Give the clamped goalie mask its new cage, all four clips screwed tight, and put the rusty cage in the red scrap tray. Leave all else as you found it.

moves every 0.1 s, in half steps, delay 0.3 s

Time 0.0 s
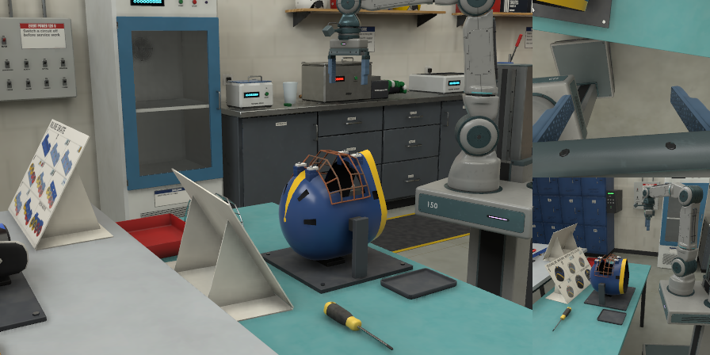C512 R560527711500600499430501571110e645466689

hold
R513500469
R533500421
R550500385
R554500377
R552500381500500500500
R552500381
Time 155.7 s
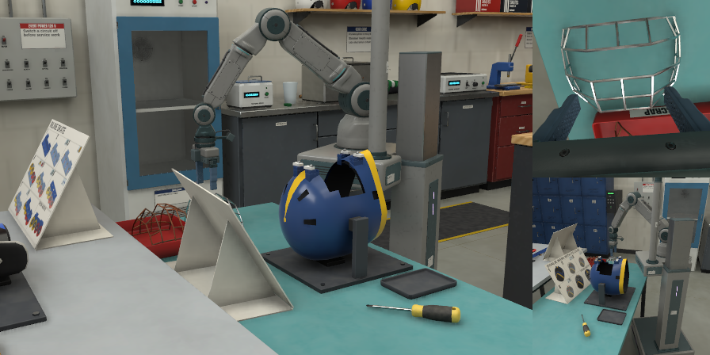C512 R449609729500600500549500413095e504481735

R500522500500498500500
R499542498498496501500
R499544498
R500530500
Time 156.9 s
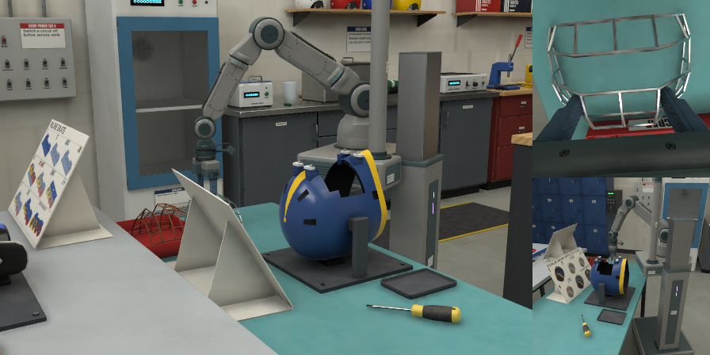C512 R449620729500600500551500414087e499487734

hold
R500494500
R501472502
R501444502
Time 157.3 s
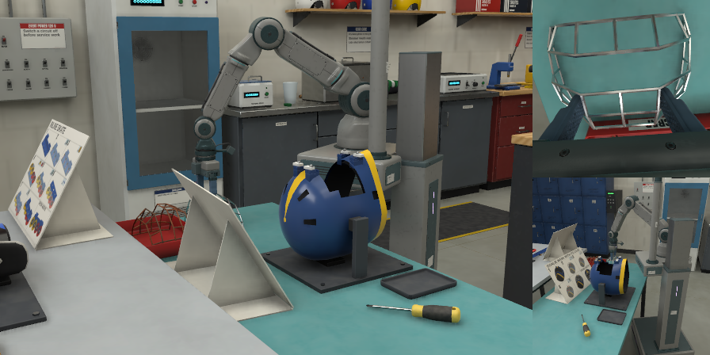C512 R449620729500600500551500414082e499487734

R501416502
R501396502
R501384502
R501380502
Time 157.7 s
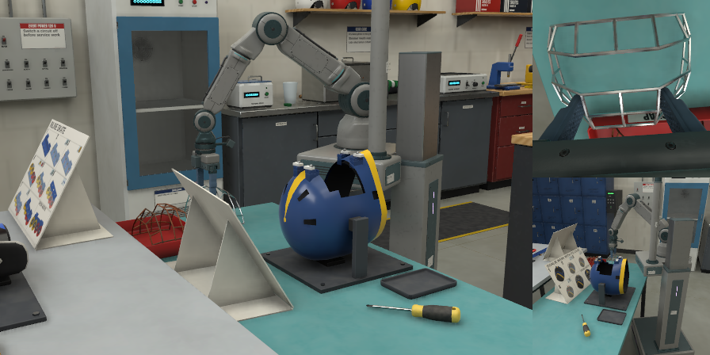C512 R449609729500600500551500414082e504481734

R501378502e557446518
R501376502
R501376502
R500376500
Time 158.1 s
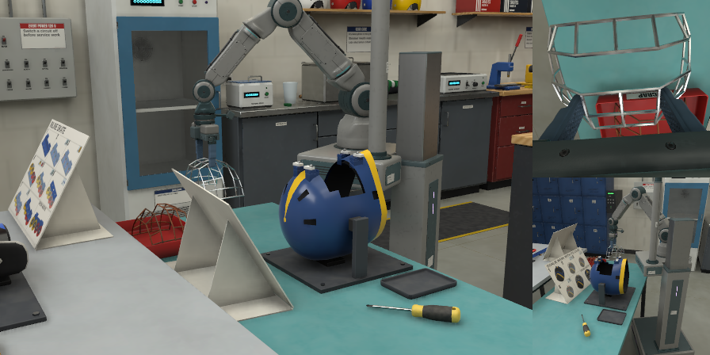C512 R449585729500600500551500414082e517468737

R500378500
R501378502
R501378502
R501384502
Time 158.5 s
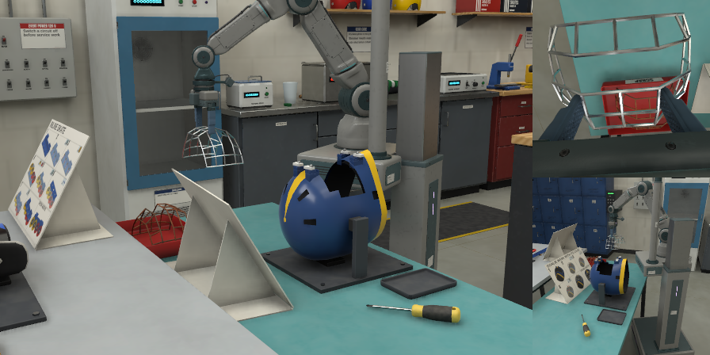C512 R449558729500600499551499414082e528459740

R500426500
hold
R500500500502500499500
hold
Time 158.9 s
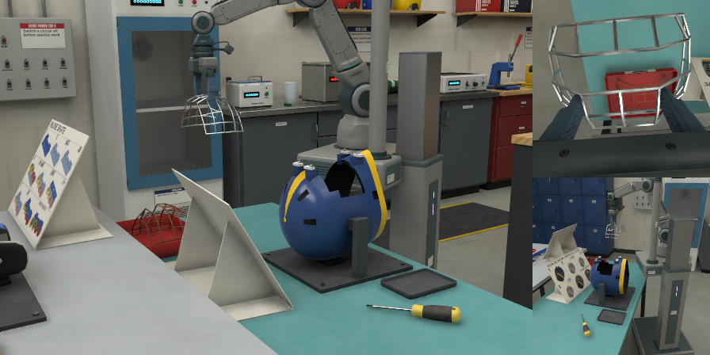C512 R450536729500600499551499414082e535455742

R500498500
hold
B495500500
B485500500
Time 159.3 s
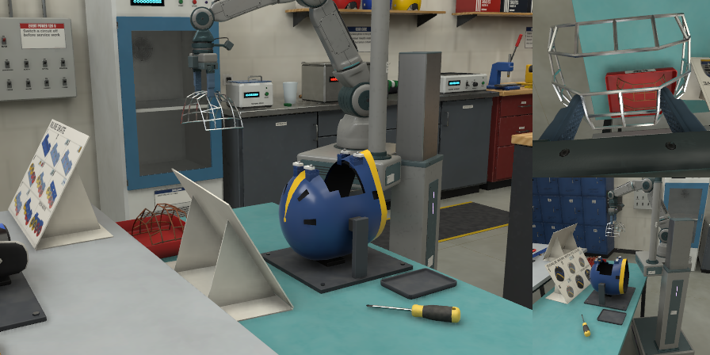C512 R450536729500600500551500414082e535456742

B474500500
B464500501
B455500501
B447500500
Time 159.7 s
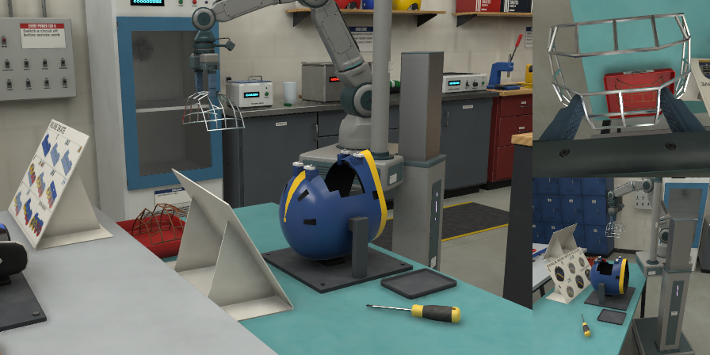C512 R455536724500600500551500414082e539456738

B440500500
B435500500
B432500501
B431500501
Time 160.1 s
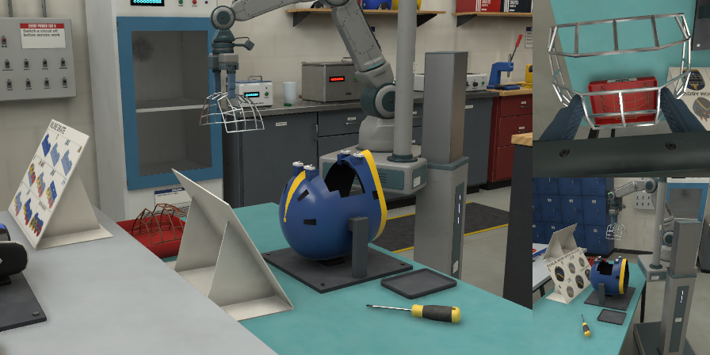C512 R474536711500600500551500414082e557456726

B432500501
B434500500
B437500500
B442500500
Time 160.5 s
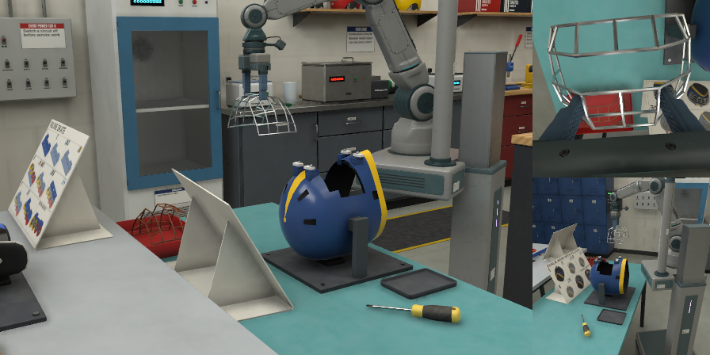C512 R496536696500600500551500414082e581456709

B450500500
B459500500
B468500500
B478500500
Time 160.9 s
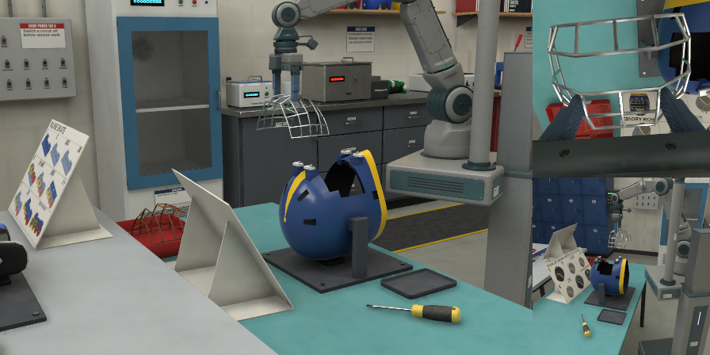C512 R516536681500600500551500414082e601456695

B488500500
B497500502
B500500508
B501500516
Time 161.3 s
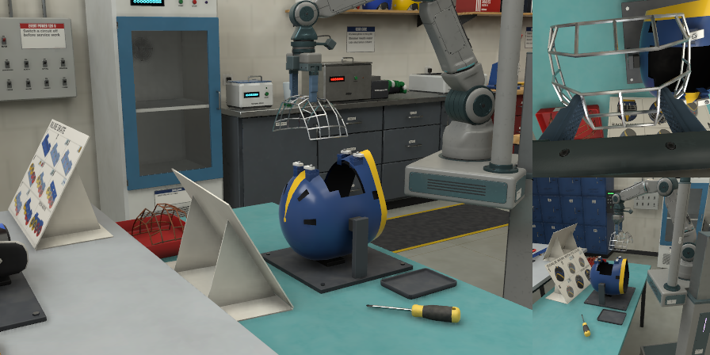C512 R525536675500600500551500414082e610456689

B500500526
B500500534
R502498499 B500500541
B500500547
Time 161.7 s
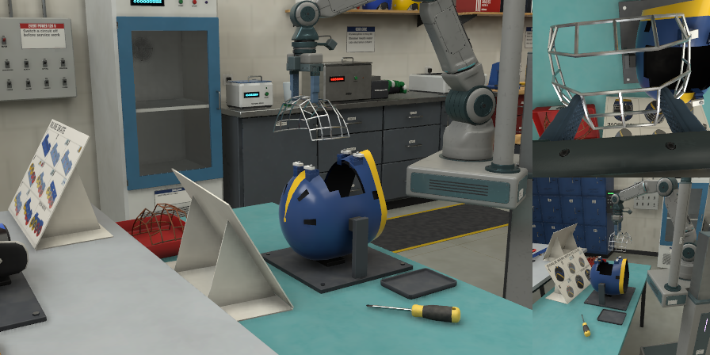C512 R525536669500600500556500417082e610456687

R502498499 B500500554
B500500560
B500500566
B500500571
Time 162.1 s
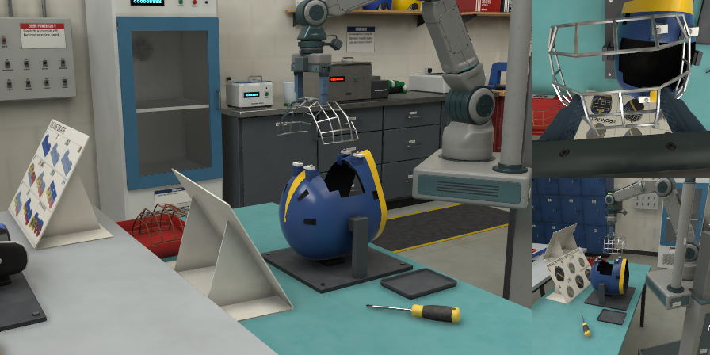C512 R530536652500600500565500424082e611456680

R502498499 B500500575
B500500579
B500500582
B500500585
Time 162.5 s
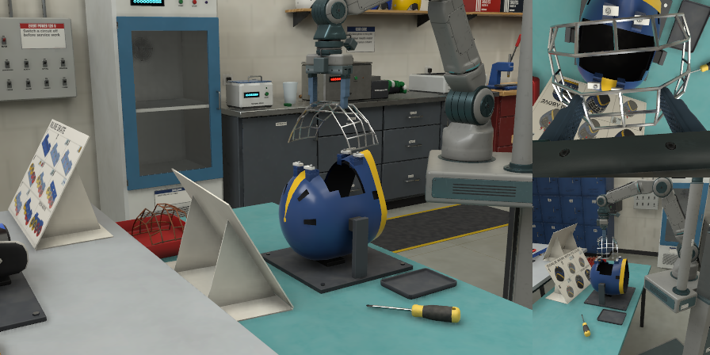C512 R543536622500600500581500441082e615456670

B500500586
B500500587
B500500586
B500500585
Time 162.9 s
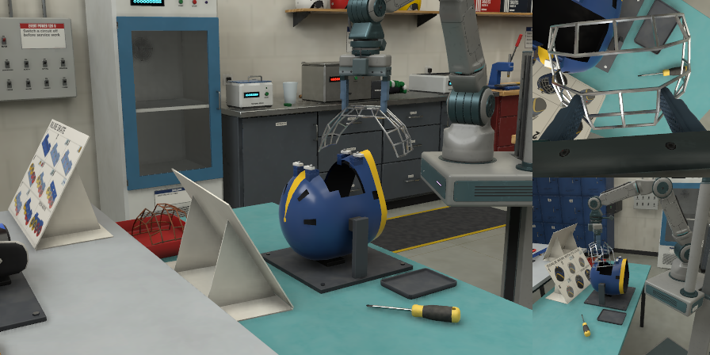C512 R561536597500600500592500460082e622456658

B500500583
B500500580
B500500577
B500500573
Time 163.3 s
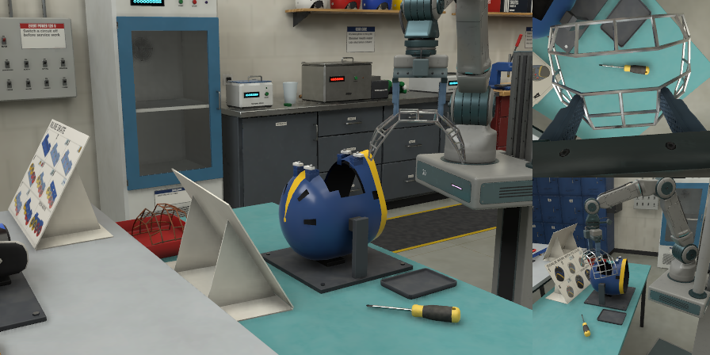C512 R588536575500600500599500484082e632456649

B500500568
B500500562
R498498501 B500500556
B500500549
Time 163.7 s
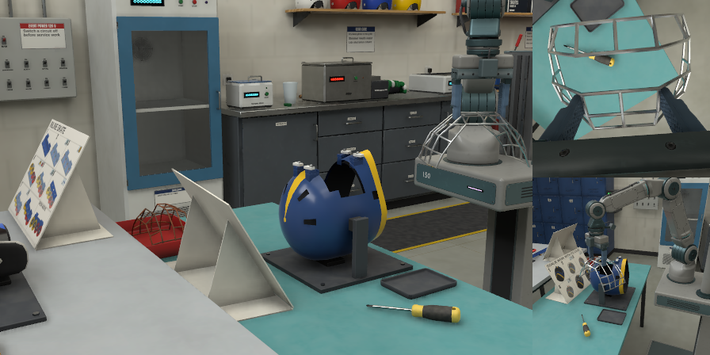C512 R618536561500600500600500508082e642456644

R498498501 B500500542
B500500535
B500500527
R498498501 B500500519
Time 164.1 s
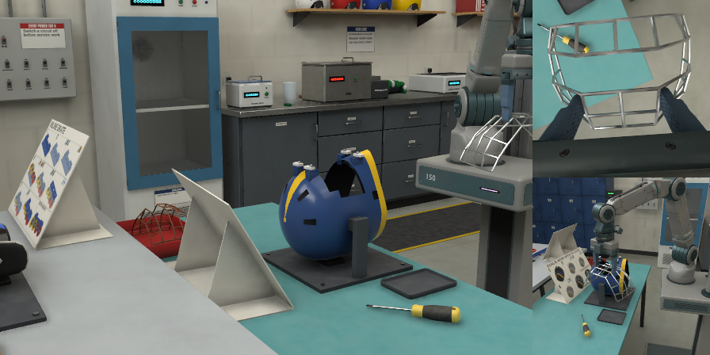C512 R637536556500600500598500522082e649456641

R497498503 B500500510
R496498501
hold
hold
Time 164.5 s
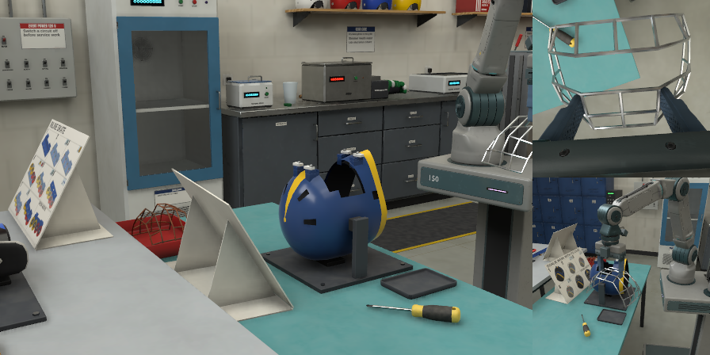C512 R643536555500600500596500527082e652456640

hold
R461494535500480500500
R421490568500460500500
R400484586500452500500
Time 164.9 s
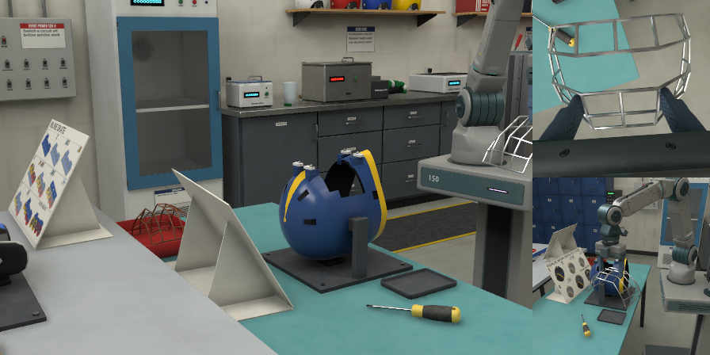C512 R643536555500600500596500528082e652456640

R401486585500452500500
R406490581503450500500
R404488582503450500500
R403488583501452502500
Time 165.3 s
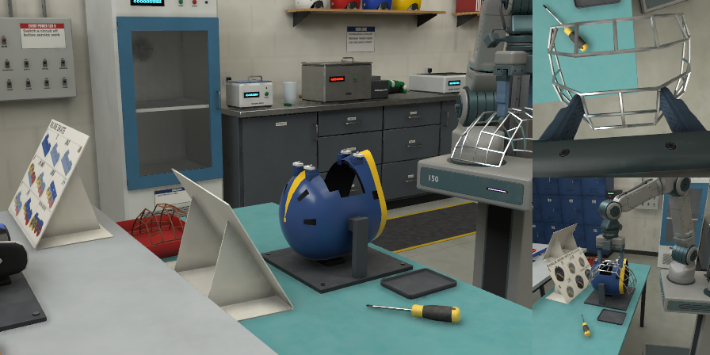C512 R624534570500600499583500556082e647450653

R404490582501452502500
R406492581501450502500
R403496581500450500500
R403500581500452500500
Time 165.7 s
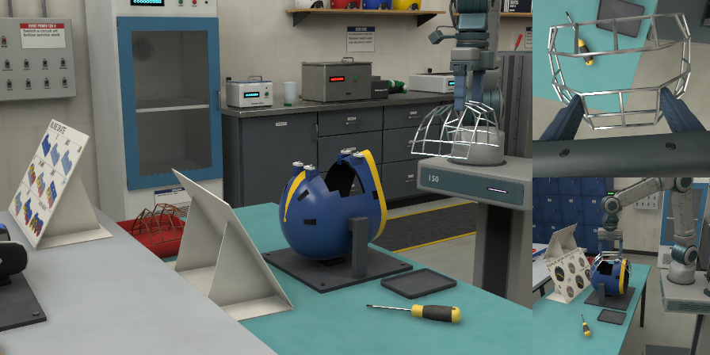C512 R604532588500600500557500582082e644448663

R404504582503452500500
R406506581503452500500
R405508579501452502500
R403510581500450500500
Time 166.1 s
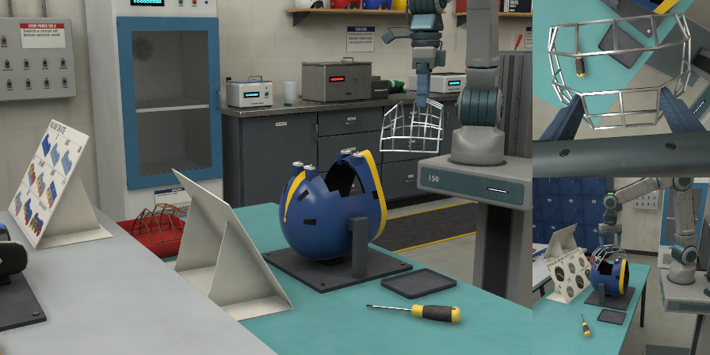C512 R581533607501600500519500598082e641447668

R404512582500450500500
R404514582501452502500
R405512579501452502500
R412510573501454502500
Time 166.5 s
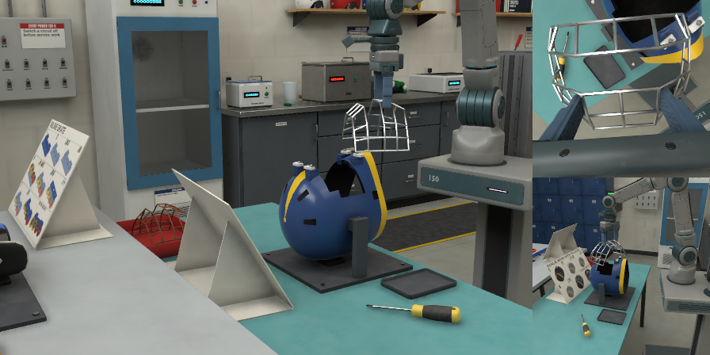C512 R563535623501600500487500599082e635448667

R423510564501460502500
R449506545501474502500
R472502526500486500500
R489498509500492500500
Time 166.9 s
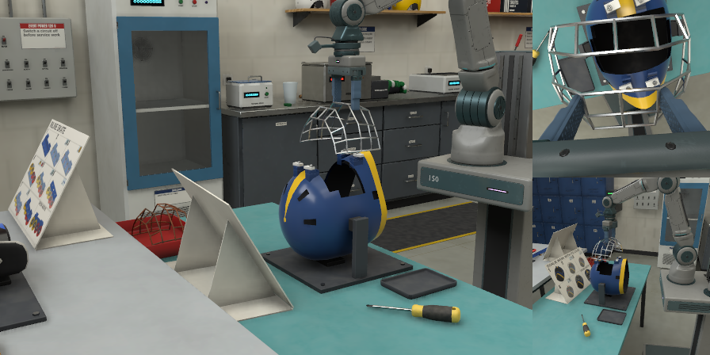C512 R543538640500600500453500589082e625451665

R497498503
hold
hold
hold
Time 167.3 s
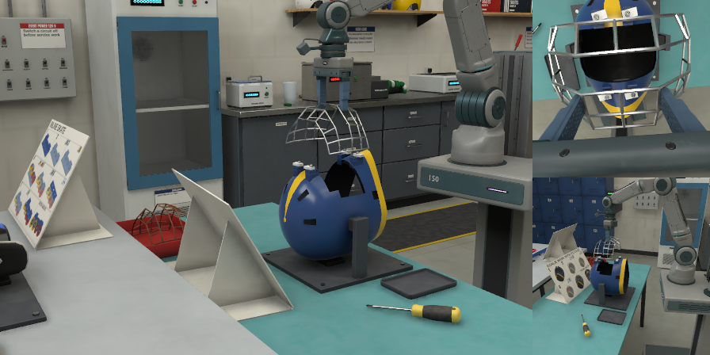C512 R541538642501600500449500586082e622452664

hold
R506540495498500501500
R509582490
R508600491498500501500
R502590496
R501566502
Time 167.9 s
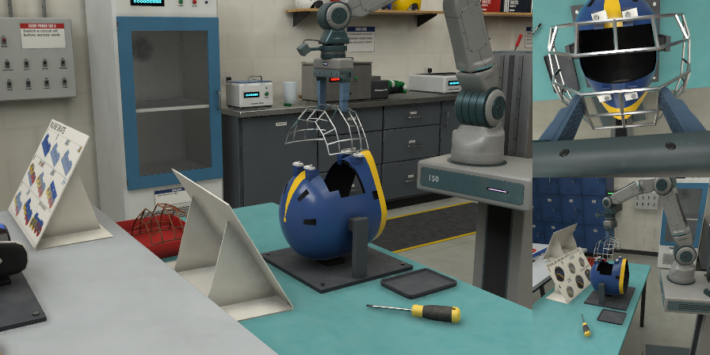C512 R542544641500600500449500586082e620453663

R500542500
R500522500
R500510500
hold
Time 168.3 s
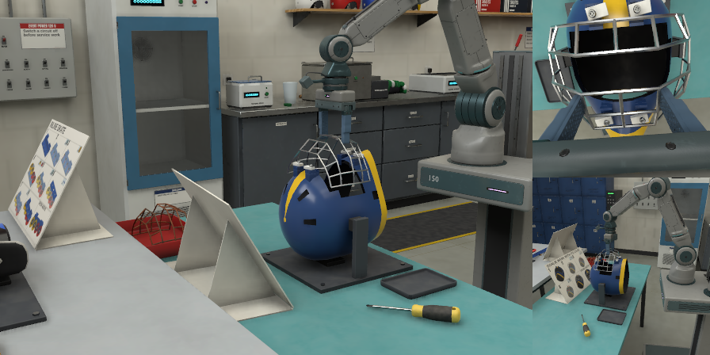C512 R542562640500600499449500586082e615456659

R500500500
hold
hold
hold
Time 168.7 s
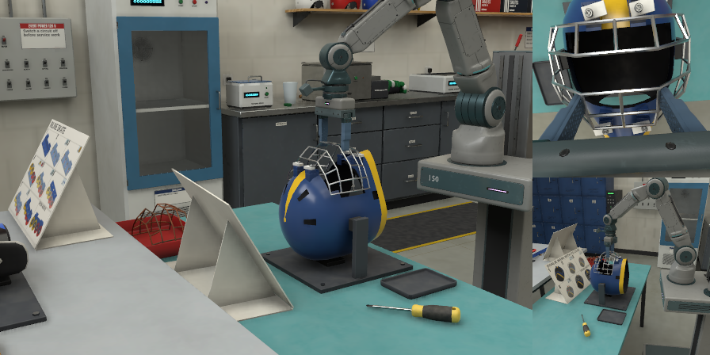C512 R542564640500600499449500586082e614456659

R501502502
R503508500
R503510500
R501510502502500499500
R501510502
R500510500
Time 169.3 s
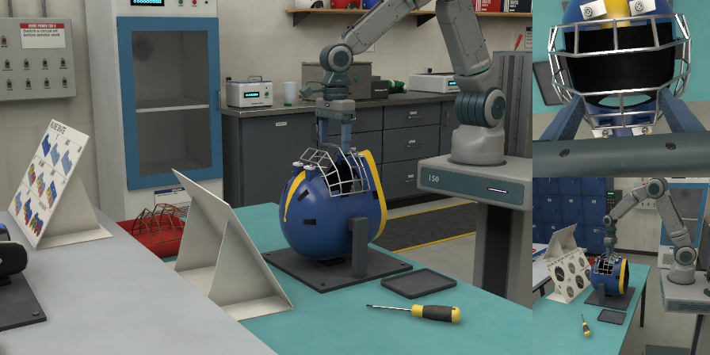C512 R542566640500600500449500586082e614457659

R500510500
R500510500
R500510500
R500508500
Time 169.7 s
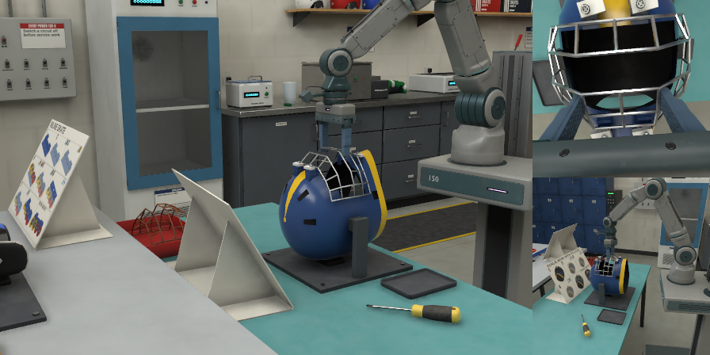C512 R542568641500600500449500586082e613457658

R501504502
hold
R500498500
hold
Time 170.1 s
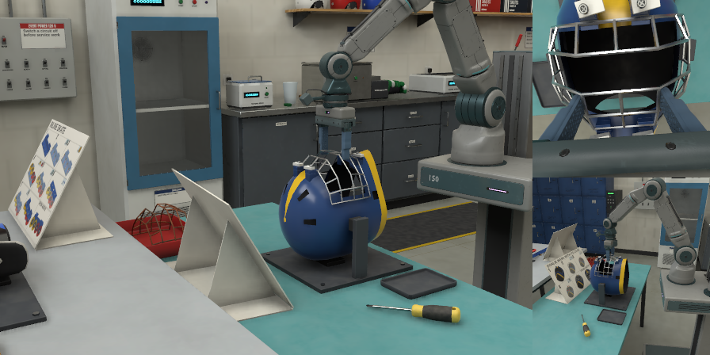C512 R542569640500600500449500586082e612458657

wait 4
R501500502500500500514
hold
hold
hold
R500498500500498500500
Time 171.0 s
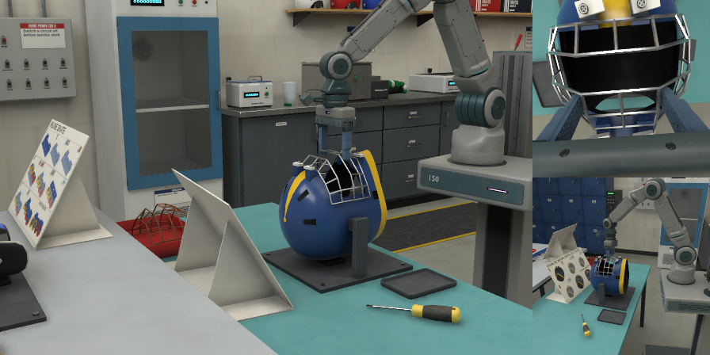C512 R542569641500600500449500586096e612458658

R503472500500486500500
R508446501501470502460
R521450503501438502460
R531472503500404500460
R531488503500392500464
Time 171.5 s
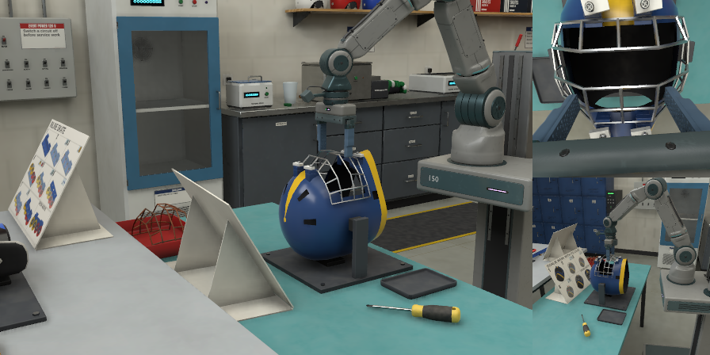C512 R543564641500600500440500580086e615456660

R532492504502392499500
R534492503502392499500
R534494503500390500500
R531500503500396500500
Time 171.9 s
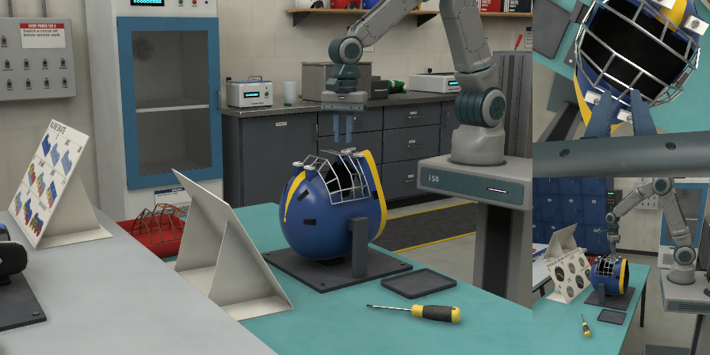C512 R551559641500600500400500510020e620452666

R528506503500408500500
R518520500500438500500
R508532501500470500500
R501528502
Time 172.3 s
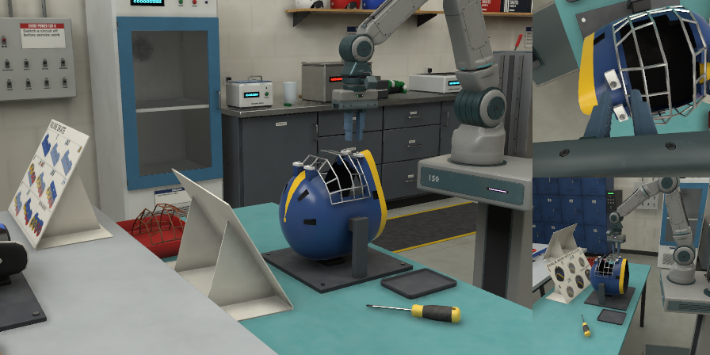C512 R556559642500600499415499447020e624450670

R500518500500498500500
R502506499500498500500
hold
R500500500
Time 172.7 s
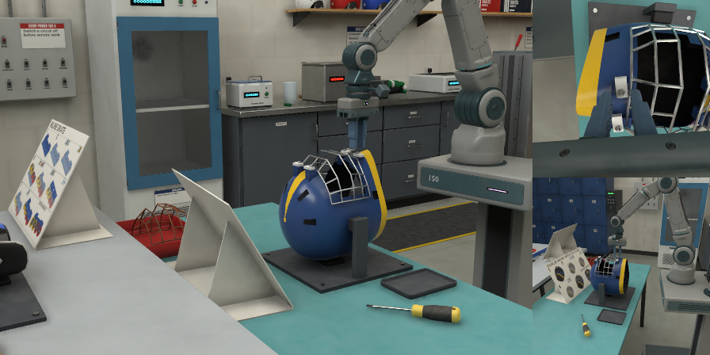C512 R558565642500600499423500436020e622451670

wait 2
R499506498500502500500
R500514497502504499500
R500516497
R500514500500502500500
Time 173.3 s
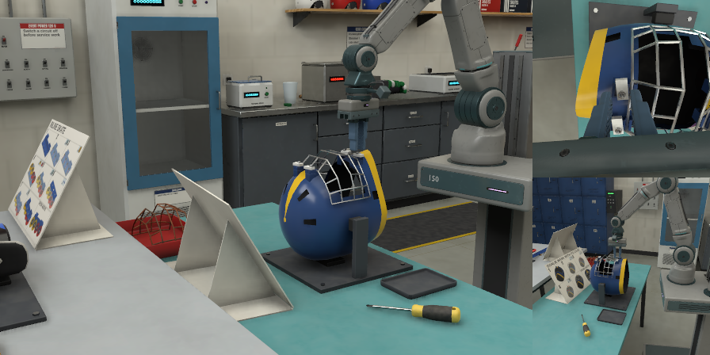C512 R558565642500600499423499436020e622451670

hold
R500504500500500500496
hold
R500500500500500500496
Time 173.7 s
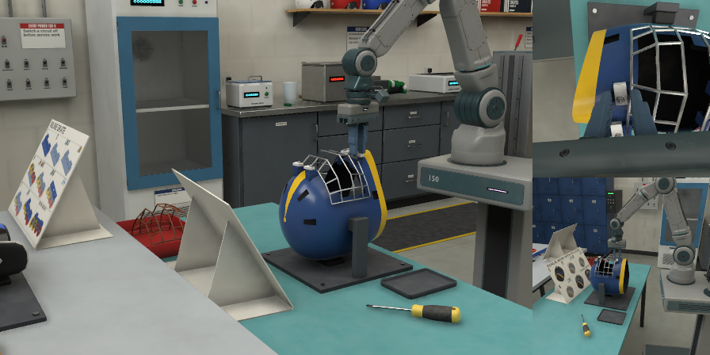C512 R558568642500600500422500437020e620452669

hold
R500498500500500500496
hold
hold
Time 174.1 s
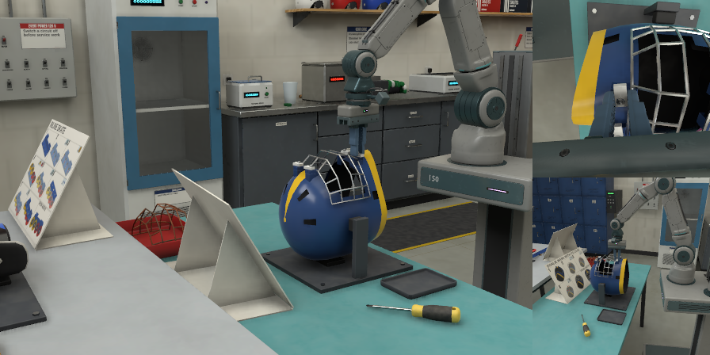C512 R558568642500600500422500437013e620452669

hold
R500498500500506500500
R500498500500544500500
R500498500500588500500
R500498500500612500500
R500498500500616500500
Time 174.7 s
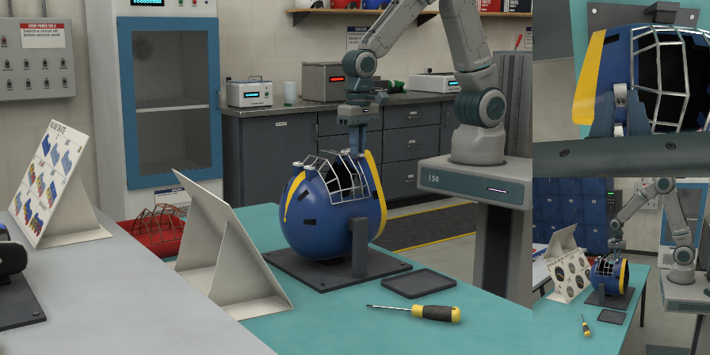C512 R558568642500600500419500441013e620452668

R500498500500616500500
R500498500500618500500
R502498499500618500500
R502498499500612500500
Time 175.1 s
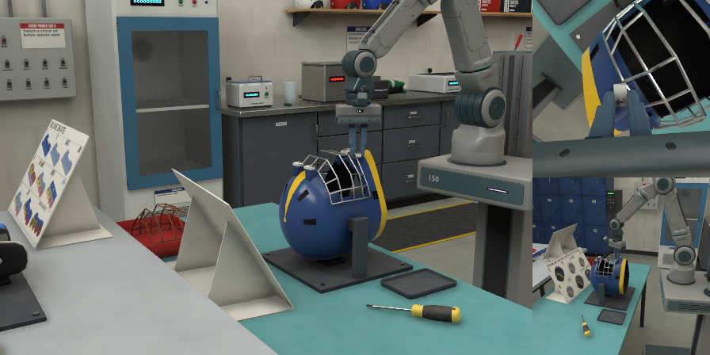C512 R558568642500600500402500518013e621452665

R499498496500574500500
R496500493e501502486
hold
R499500493498500501500
